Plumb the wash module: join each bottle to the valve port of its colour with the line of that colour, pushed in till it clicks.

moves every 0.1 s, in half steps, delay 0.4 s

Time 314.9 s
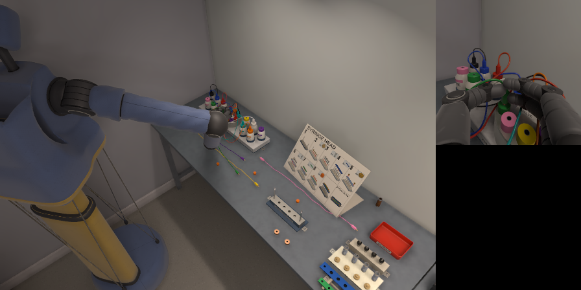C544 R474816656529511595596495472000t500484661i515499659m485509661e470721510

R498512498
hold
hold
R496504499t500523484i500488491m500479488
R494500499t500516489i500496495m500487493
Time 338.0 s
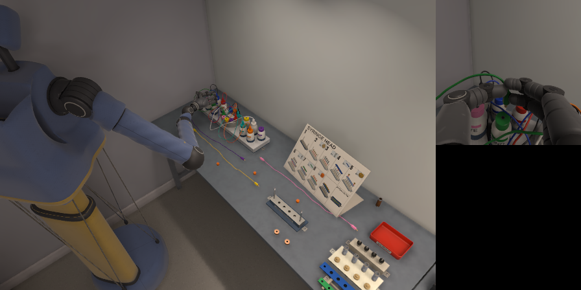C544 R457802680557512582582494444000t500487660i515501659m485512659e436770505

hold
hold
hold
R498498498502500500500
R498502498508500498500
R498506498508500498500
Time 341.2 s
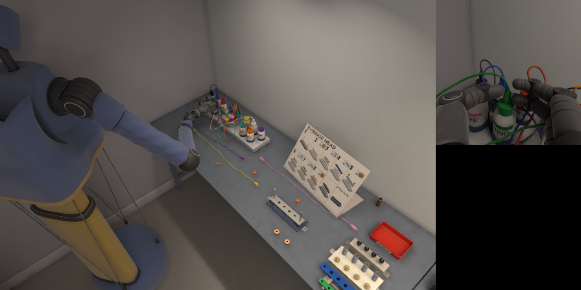C544 R457811680557507582582497443016t500480659i515518660m485519660e431775507

Rm500498499
hold
hold
R497482488495504497500t500498500i500501500m500501500
R495468477491510496500
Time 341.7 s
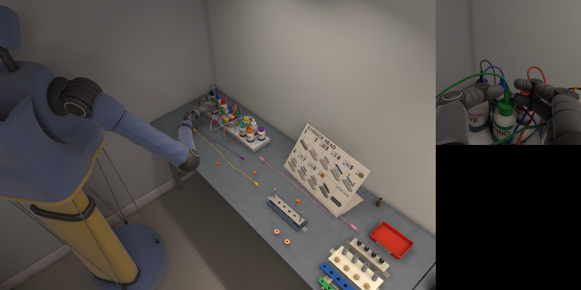C544 R456811680557506582582497443017t500480658i515519660m485520660e431775507

R491458467483518508500t500499500
R486454464480522523500e503498493
R483460471483524534500e495504505
R482472481486524540500e481516518
R478482492489526545500e469524529
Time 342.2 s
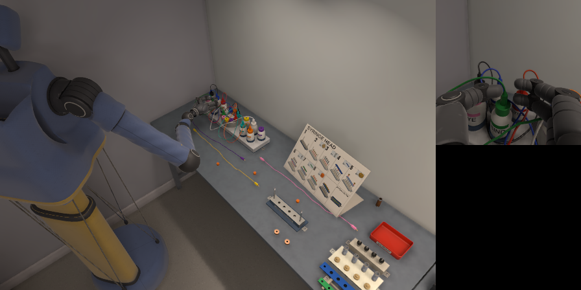C544 R456807676562513577578493438019t500478659i515520660m485520660e431775505

R477488497494526546500
R476492501498528546500
R474496504497530544500
R473500508499530541500e444530565
R474502512501532541500e449524568
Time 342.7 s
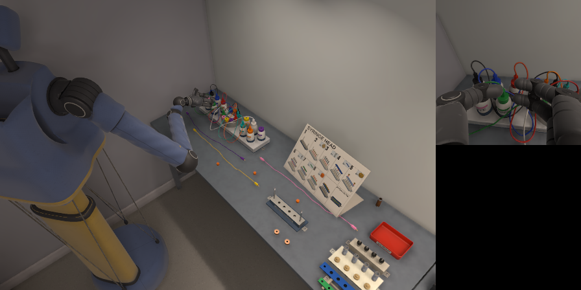C544 R451801671566546560562512423019t500479659i515520660m485520660e426779509

R474504514503534540500e456516571
R470506515503534540500e463508574
R471508517504536538500e470500572
R469510519504536536500
R467512519504536536500
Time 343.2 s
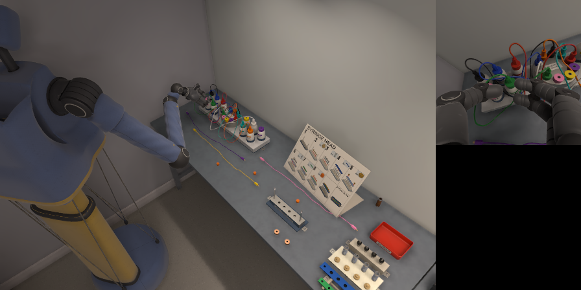C544 R444803673557571543529532410019t500479659i515520660m485520660e413785526

R467514519503538534500
R468516521501538533500
R466518524501538533500
R462522524503540534500
R460524525503542532500
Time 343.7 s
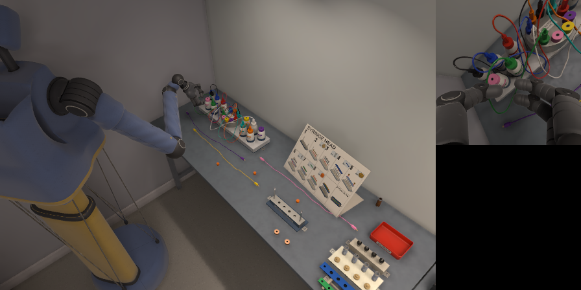C544 R436808678541586529484538409019t500479659i515520660m485520660e407784544

R458526525500542531500
R457528528500542529500
R455534528498542529500
R453540529498542527500
R446550526495538526500e418500557
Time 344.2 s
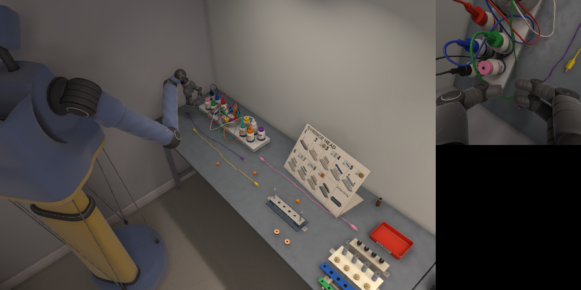C544 R426816685522596518441528424019t500479659i515520660m485520660e398781560

R445552522492532522500e419498552
R450554513489522515500e438492546
R458548505487512507500e459488537
R472534496488502501500e478492523
R484520491491496498500
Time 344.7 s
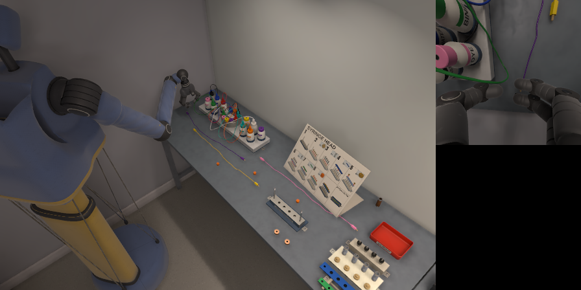C544 R412829692502600509413506451019t500479659i515520660m485520660e382780574

R494508493
R497500497
hold
hold
hold
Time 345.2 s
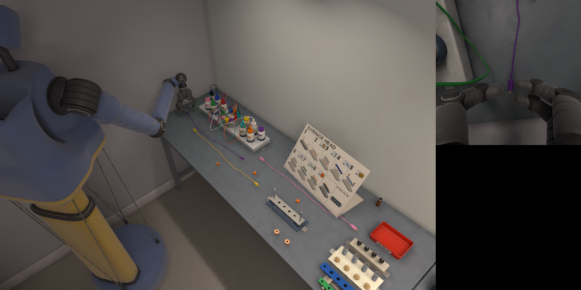C544 R406838692500600500411500454019t500479659i515520660m485520660e377779578

R494512491500502500500
R491530486500504500500
R491538488500504500500
R495534495
R497526497
R497516497
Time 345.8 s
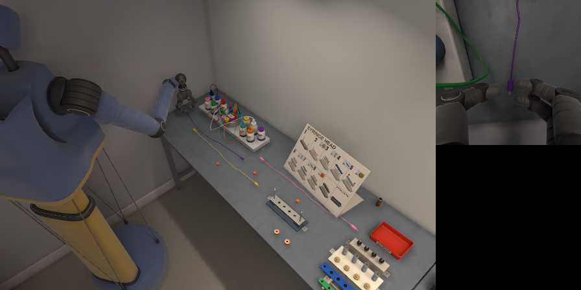C544 R405842691500600500411500455019t500479659i515520660m485520660e374781578

R498504498
hold
hold
Rt500505500i500496500m500496500
Ri500495500m500495500
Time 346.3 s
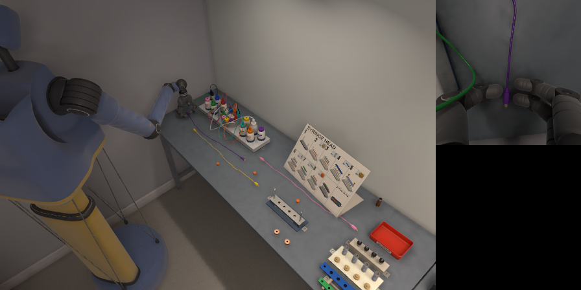C544 R404849690499600500410499456019t500479659i515520660m485520660e367782579

Rt500505500i500495500m500495500
Rt500504500i500495500m500495500
Ri500495500m500495500
Rt500498500i500495500m500500499
R500496498i500495500
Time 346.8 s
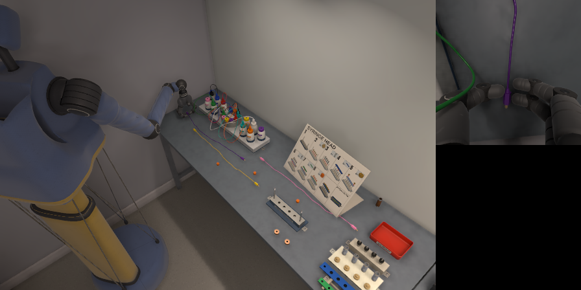C544 R404849690500600500410500456010t500483659i515515660m485516660e367782579

Ri500495499
Ri500495500
Ri500495500
Rt500505498i500498498m500498499
Ri500499498
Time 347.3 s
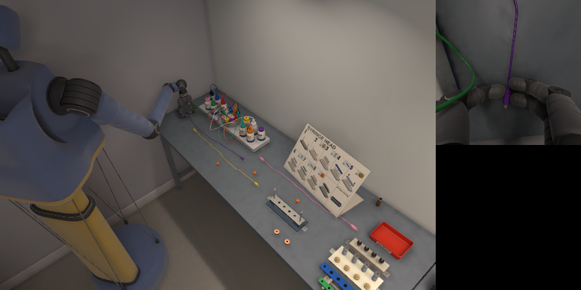C544 R404849690500600500410500456007t500482659i515508660m485515660e367782579

Rm500497500
Ri500499500
Rt500503499m500497499
Rt500504498i500498499m500496498
Rt500505498i500497499
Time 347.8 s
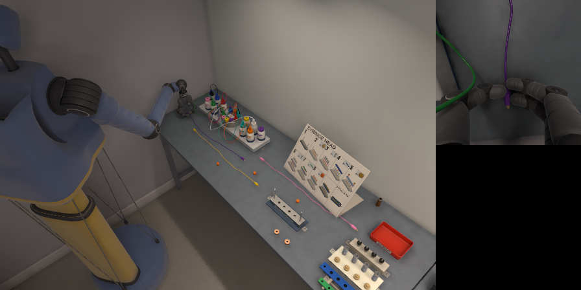C544 R404849690500600500410500456002t500485658i515505659m485514660e367782579

Rm500495498
Rt500506497i500496498
Rm500494498
Rt500507497i500496498
Rt500507496m500493498
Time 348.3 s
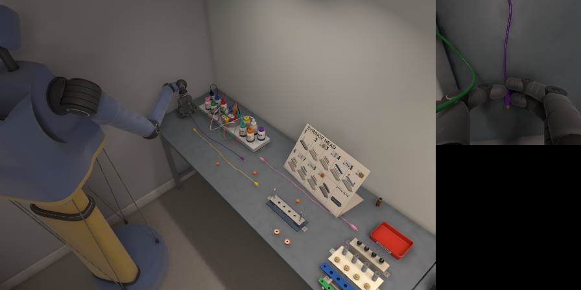C544 R404849690500600500410500456001t500485658i515504659m485514660e367782579

Rt500508495i500495497m500493497
R498492498m500492497
R501480496500500498500t500509495i500494497
R508462490501496496500
R526440478506488490500t500510494i500494497m500491496
R540426467510478488500t500511493i500493496m500490496
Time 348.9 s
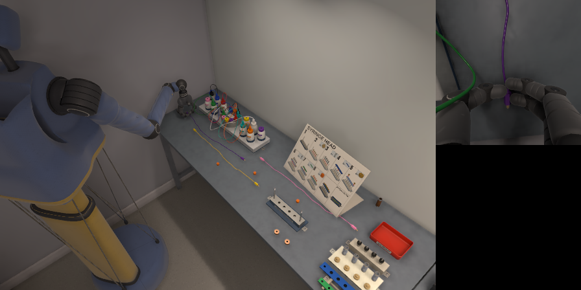C544 R404849690500600500410500456000t500486659i515503659m485514660e368782579

R551424454511472483500
R559426450511466477500t500512493
R560434448511464475500t500513492i500493495m500489495
R562436448511464473500i500492495
R563442450508464472500t500514492m500488495
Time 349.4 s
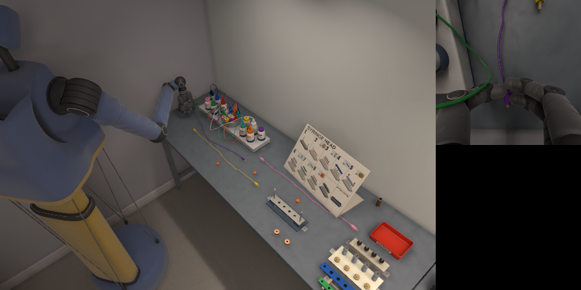C544 R411836685508600505416510446000t500486659i515502659m485513660e387784565

R565444449507464468500t500514491i500491495m500488494
R565448449507464466500i500491494m500487494
R563450450505466464500t500515490i500490494
R561454452504468462500
R560456454502468463500t500516489i500489493m500486493
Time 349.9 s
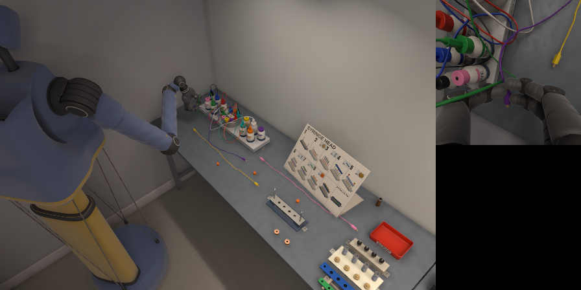C544 R428820672528594521444533424000t500486660i515502659m485513660e402787542

R560460454500468461500e458534421
R560462454499470457500e453532416
R558466457499472457500t500517488i500489492m500485492e456528418
R557468459499474455500e471520414
R559472459498474453500t500518487i500488492m500484492e497506411
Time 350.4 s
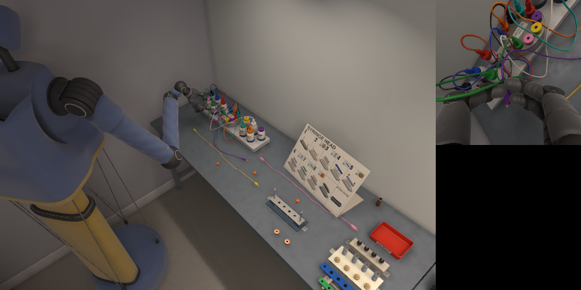C544 R446807659547581536484548414000t500486660i515502660m485513660e401793520

R557474461496476454500e521490406
R554478464494478454500e540476412
R552484466494480454500t500520486i500487491m500483491e554466417
R551490469494482452500e558462426
R549494473492484453500e556462437
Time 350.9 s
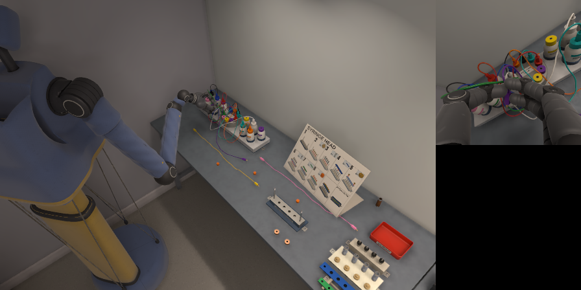C544 R464799649564560548525543413000t500486660i515501659m485512660e400795497

R546504476492486453500t500521485i500486490m500482491e547464453
R543516481492488453500m500483491e538470465
R534534487491492457500t500518487i500488492m500484492e523482483
R527548492494496464500e508494500
R516552497497498476500t500515490i500491494m500487494
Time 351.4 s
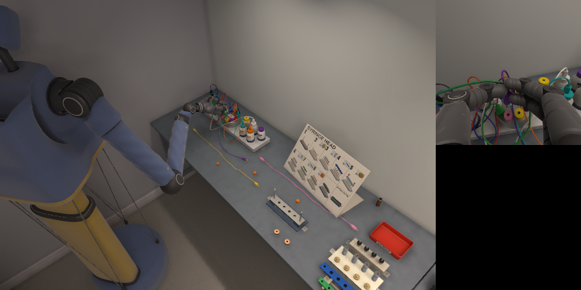C544 R480796641576531558556516418000t500487660i515501660m485512660e414785480

R506548499497498488500t500512492i500493495m500489495
R500536498
R498524498500500498500
R498510498
hold
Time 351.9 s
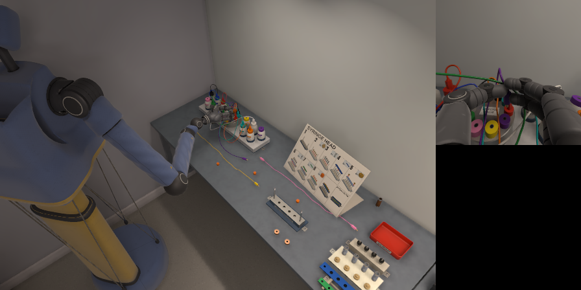C544 R487807639579512560561495421000t500487660i515501660m485512660e415784478

hold
hold
hold
hold
hold
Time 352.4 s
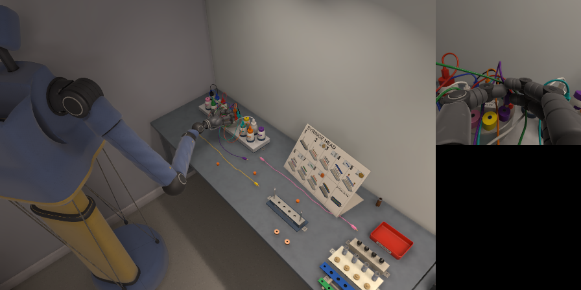C544 R487812639579511560561494421000t500486660i515501660m485512660e414785479

hold
hold
hold
hold
hold
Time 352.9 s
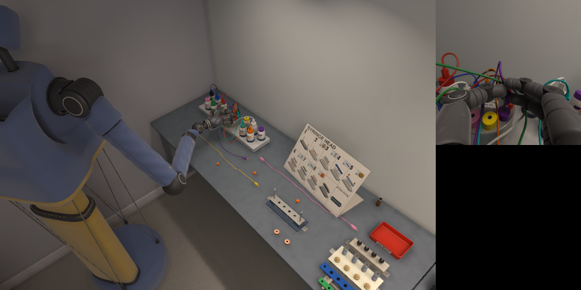C544 R487812639579512560561494421000t500486660i515501660m485512660e414785479

hold
hold
hold
hold
R498498498504500501500
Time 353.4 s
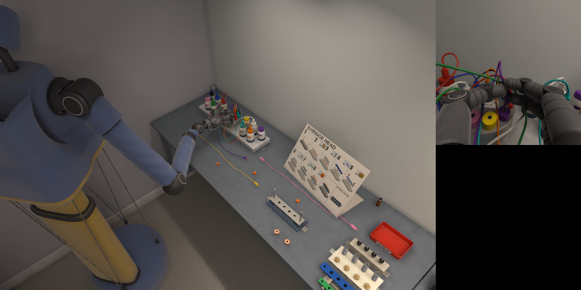C544 R487812639579512560561494421000t500486660i515501660m485512660e414785479

R498500498508502500500
R496502499510502500500
R496502501511500502500e497504507
R498502500509500502500
R498502498506500501500
R498506498
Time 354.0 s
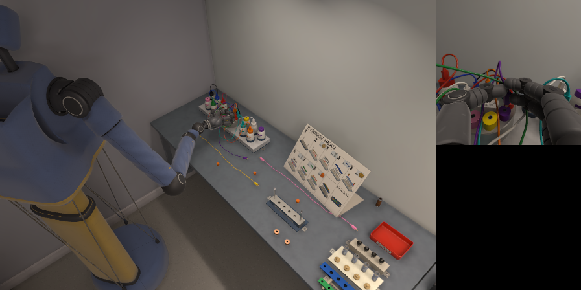C544 R487812639579510560560498420000t500486660i515501660m485512660e412786480

R498508498
R498506498
R496506499
R498508498t500513492
R498512498t500515490i500491494m500487494
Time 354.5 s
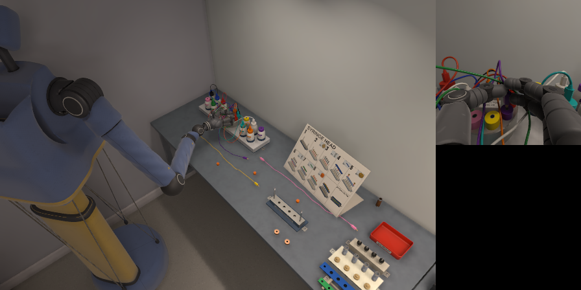C544 R487814639579507561560503420000t500486660i515501660m485512660e411787481

R498514500t500517488i500489493m500485493
R498514500t500519486i500488491m500484491
R498516498500500500500t500521484i500486490m500482490
R498520498t500523483i500484489m500480489
Rt500523482i500484488
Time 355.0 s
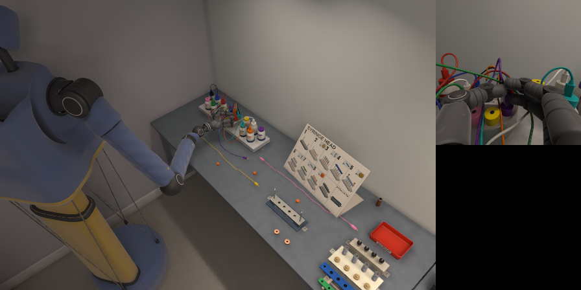C544 R487816639579507561560503420000t500487660i515501660m485512660e410787481

hold
R498514500
hold
hold
R498508500t500520485i500488491m500483491
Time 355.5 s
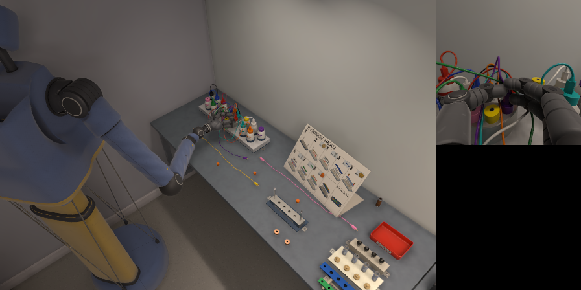C544 R487818639579506560560503420000t500487660i515501660m485512660e410788482

R498500500t500512492i500497496m500489496
R498498500t500496498i500514500m500503500
Rt500493498i500518500m500506500
Rt500492499i500518501m500507500
Rt500494500i500508501m500506501
Rt500499500m500502500
Ri500499500
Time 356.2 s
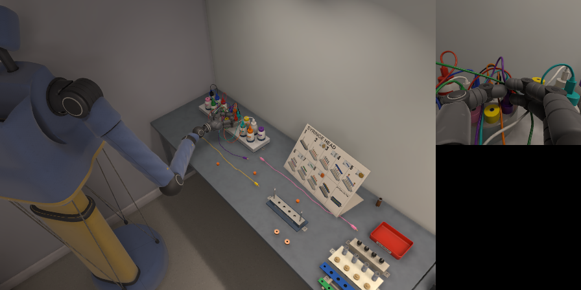C544 R487818639579507560560503420007t500484658i515511659m485515660e410788481

Ri500499500m500499500
R498496498
hold
hold
hold
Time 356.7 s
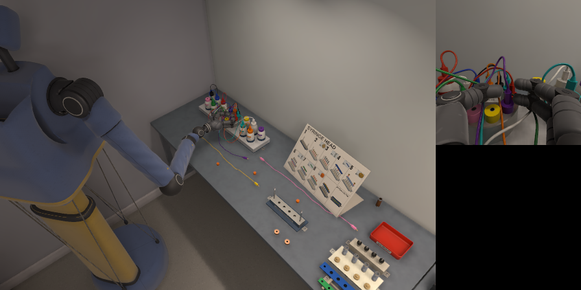C544 R487818639579507560560503420017t500479658i515519660m485519660e409788481

hold
hold
hold
hold
hold
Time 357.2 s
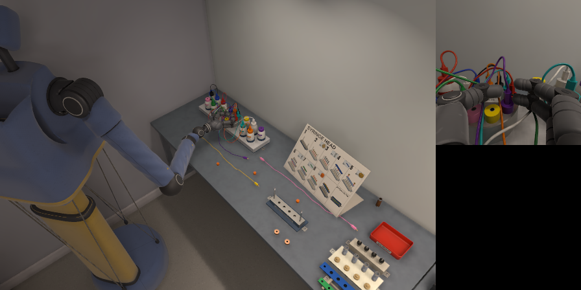C544 R487818639579507560560503420016t500480658i515519660m485518660e409788481

hold
hold
hold
hold
hold
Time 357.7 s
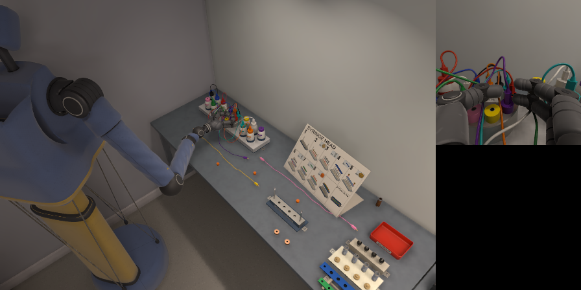C544 R487818639579507560560503420016t500480658i515519660m485518660e409788481

hold
hold
hold
hold
hold
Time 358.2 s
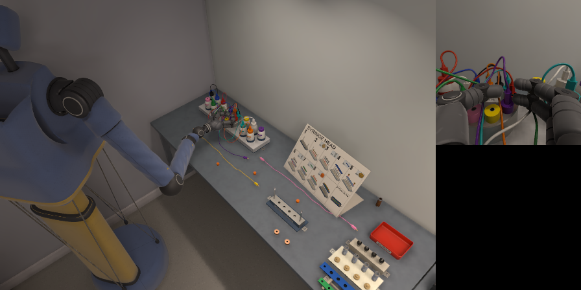C544 R487818639579507560560503420016t500480658i515519660m485518660e409788481

hold
hold
hold
hold
hold
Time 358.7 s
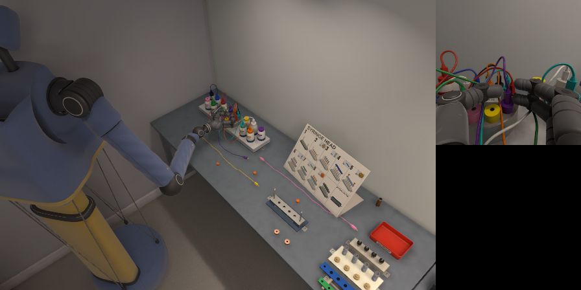C544 R487818639579507560560503420016t500480658i515519660m485518660e409788481

hold
hold
hold
hold
hold
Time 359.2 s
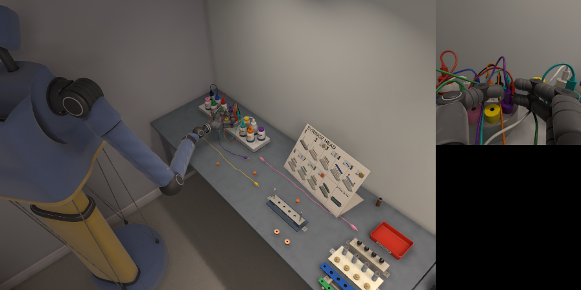C544 R487818639579507560560503420016t500480658i515519660m485518660e409788481

hold
hold
hold
hold
hold
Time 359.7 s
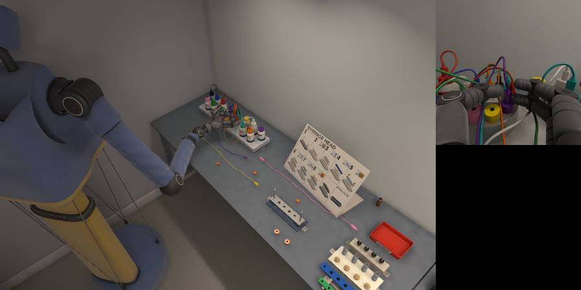C544 R487818639579507560560503420016t500480658i515519660m485518660e409788481

hold
R498492498t500499500i500501500m500502500
R498474498e514492497
R499452494496502501500e523484491
R504426481484506501500i500501500e533476481
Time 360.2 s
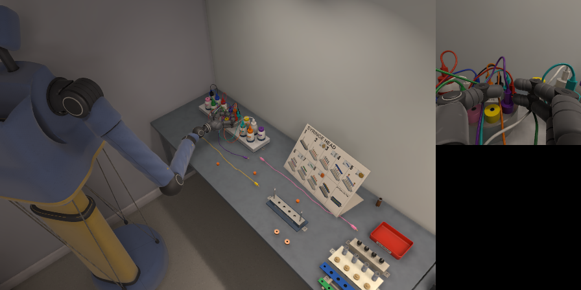C544 R487818639579507560560503420016t500480658i515519660m485518660e409788481

R509412465470510502500e540470477
R516426452454512504500e543470482
R520452442442514506500e542472495
R522476440438512507500e543472509
R520488442437510510500e548470522
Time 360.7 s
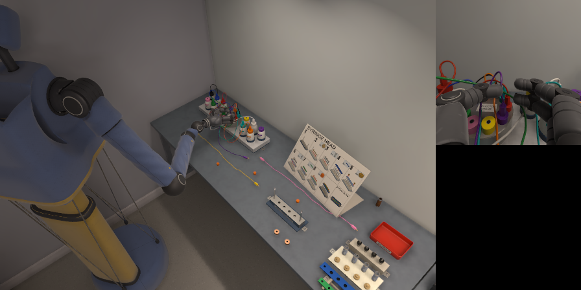C544 R488804635581515556557494418019t500479658i515520660m485520660e416783477

R523494446433506512500e559460526
R524494452436498516500e562452523
R528494459436488518500e518486508
R529492465441480521500e455540508
R524494470453476518500e403580517
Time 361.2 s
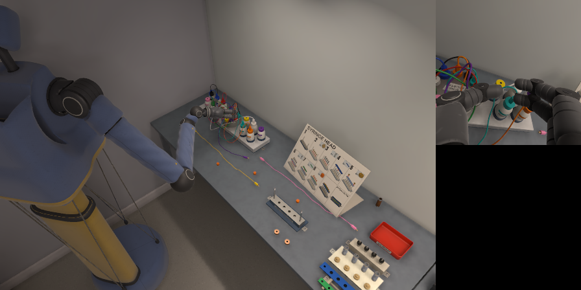C544 R494799620583546532554454429019t500479658i515520660m485520660e429774479

R519492475466474515500
R516496478470474515500
R516496478472472512500
R519496473474468512500
R516498470474464514500
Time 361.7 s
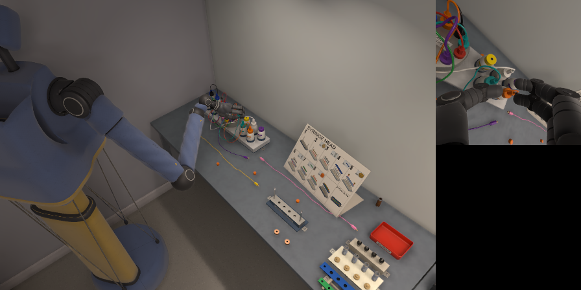C544 R502799610567572518574439472019t500479658i515520660m485520660e419782482

R512496461471458517500
R508496451467452517500
R499508441468450521500
R492520432468450523500
R480536427471450525500
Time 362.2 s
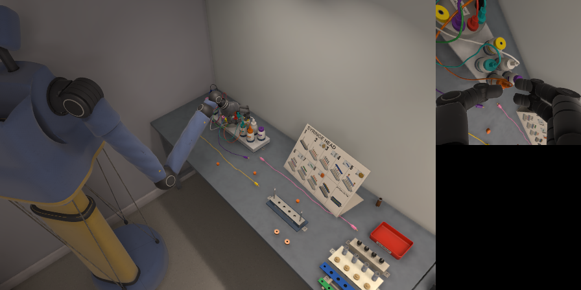C544 R506799603551584518584447511019t500479658i515520660m485520660e393797503

R473548424473454526500
R470562427475456526500
R473572430477458525500
R486584446481466525500
R499588465486472521500
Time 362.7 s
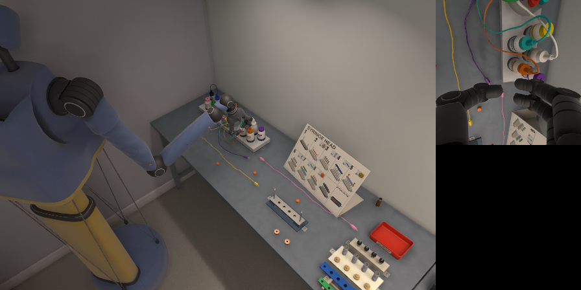C544 R502808584523597512575474561019t500479658i515520660m485520660e380800525

R509578486493482514500
R516566501495490507500
R516546507
R512528508500498500500
R505512503
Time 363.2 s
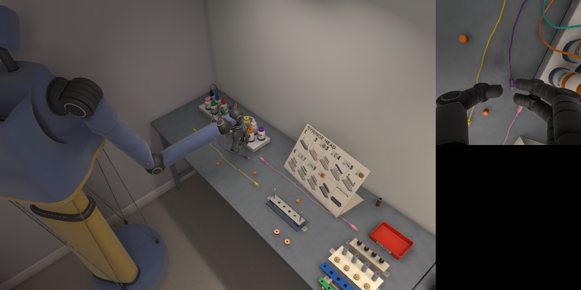C544 R499833572500600501555499583019t500479658i515520660m485520660e380799527

R500500502500500498500
hold
hold
R500496498
hold
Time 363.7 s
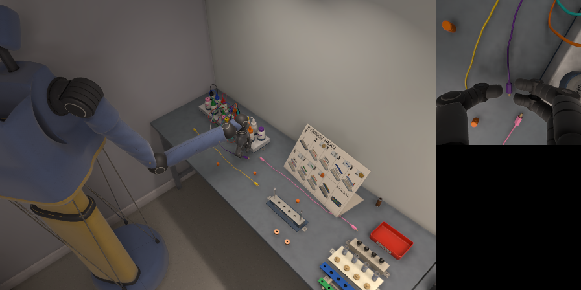C544 R502839574499600500554500584019t500479658i515520660m485520660e383799526

hold
hold
R496512501500492500500
R497528503500484500500
R497536503500486498500
R498534500502492498500
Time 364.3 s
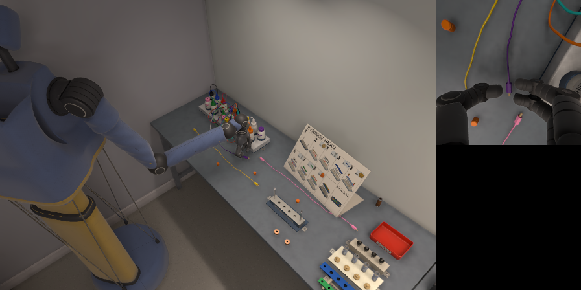C544 R502839574500600500554500584019t500479658i515520660m485520660e383799526

R496524499
R496514499
R498510500t500505500i500495500m500496501
hold
Ri500495500m500496501
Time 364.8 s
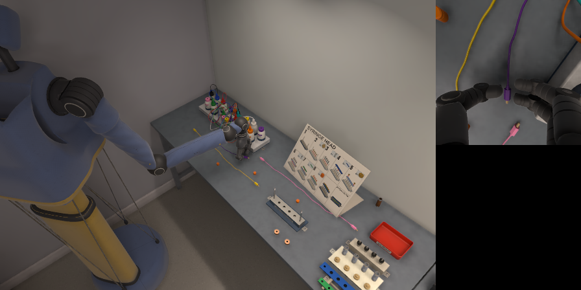C544 R502847574500600500545499589018t500479658i515520660m485519659e382799525

Rt500503500i500495500m500496500
Rt500503500i500495500m500496500
Rt500498500i500495500m500501500
Rt500498500i500495500
Rt500501500i500500499m500499500
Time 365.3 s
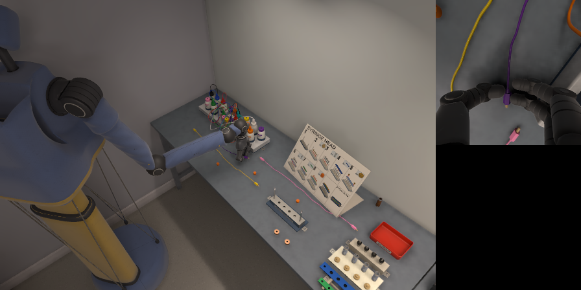C544 R502848574501600501545498589008t500483658i515515660m485513660e381799525

Rt500504499i500499499m500498500
Rm500497499
hold
Rt500504498m500497499
Ri500498499
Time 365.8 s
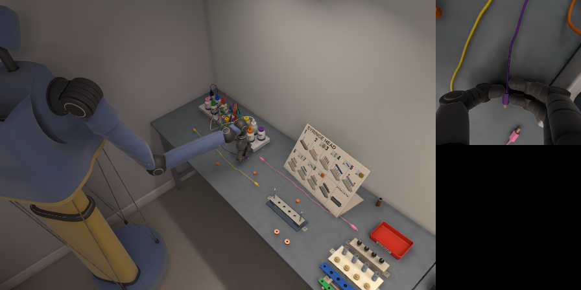C544 R502849574501600501545499589005t500483659i515510660m485512660e381799525

Rt500505498m500496499
hold
Rt500506497i500497499m500495498
hold
hold
